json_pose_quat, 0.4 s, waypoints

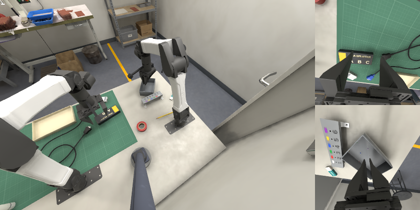R 405 -237 78, -4 -1 -100, 93 35 -4, 12. L 269 101 111, -5 3 -100, -7 100 4, 75. Camera -100 -36 632, 46 -28 -84, -52 -86 0
{"right": {"position": [0.405, -0.237, 0.078], "rotation": [0.013, -0.568, -0.823, 0.018], "gripper": 0.012}, "left": {"position": [0.269, 0.101, 0.111], "rotation": [0.024, 0.035, -0.999, -0.017], "gripper": 0.075}}

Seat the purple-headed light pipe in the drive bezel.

{"right": {"position": [0.398, -0.231, 0.069], "rotation": [-0.005, -0.621, -0.784, 0.020]}}
